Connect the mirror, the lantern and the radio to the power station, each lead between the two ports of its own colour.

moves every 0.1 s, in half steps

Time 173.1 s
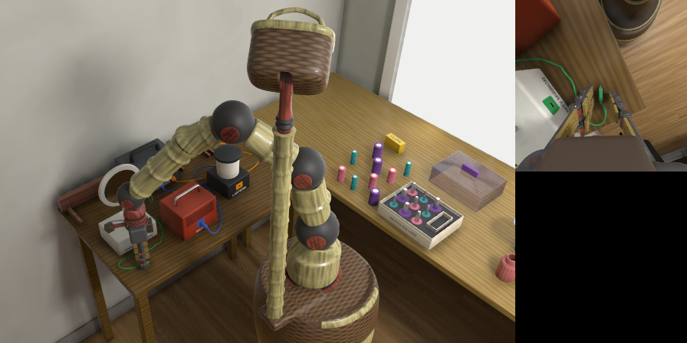C541 R414850549501600500527500404030e489707539

R504514499
hold
R502500500
hold
R502498500500500500479
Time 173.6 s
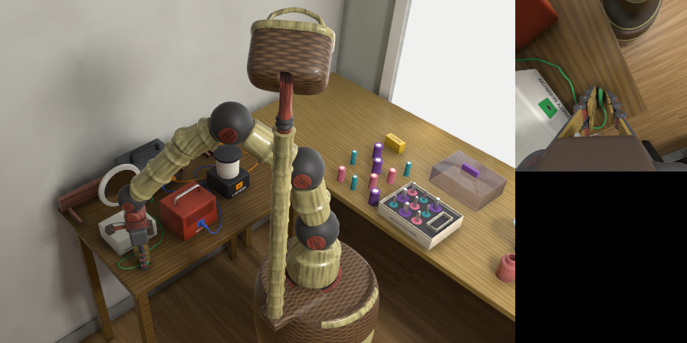C541 R414851549500600500527500404021e488708539

hold
hold
hold
hold
hold
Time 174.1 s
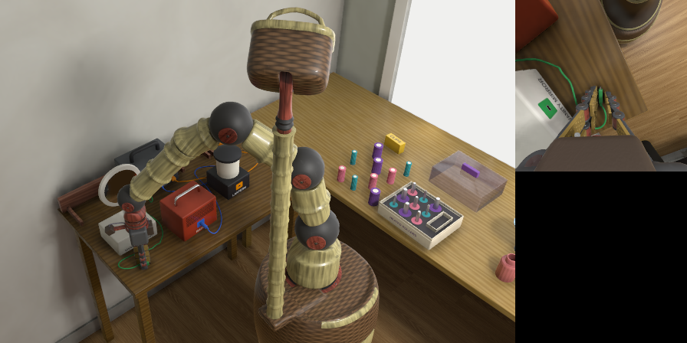C541 R414852549501600500527500404011e488708539

hold
hold
hold
hold
